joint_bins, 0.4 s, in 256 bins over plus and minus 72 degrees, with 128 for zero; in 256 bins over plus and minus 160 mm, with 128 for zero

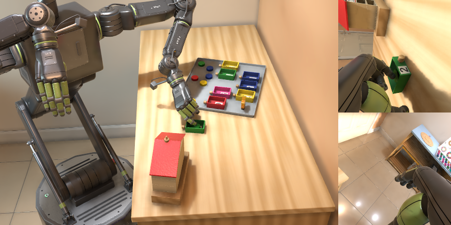R joints 125 37 -88 102 -95 102 -100, 472 -161 360, -1 0 -100, 94 -34 0, 96, tips 15 -12 123, 21 106 124, 4 106 125, -13 107 122, -28 104 102. L joints 94 81 -125 132 9 -44 31, 432 327 28, 47 45 -76, -69 72 0, 37, tips 15 -11 124, 14 -83 125, 6 -43 74, -10 -40 66, -22 -39 59. Torso joints 317. Base. Camera 1395 -447 1000, -66 45 -61, 59 81 -4

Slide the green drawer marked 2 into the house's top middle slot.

128 128 128 128 128 128 128 255 128 128 128 128 128 128 128 128 128 128 128 128 128 128 128 131 129 130 131 135 126 123 97 128 128 128 129 129 128 128 128 128 128 128 128 128 128 128 128 128 128 128
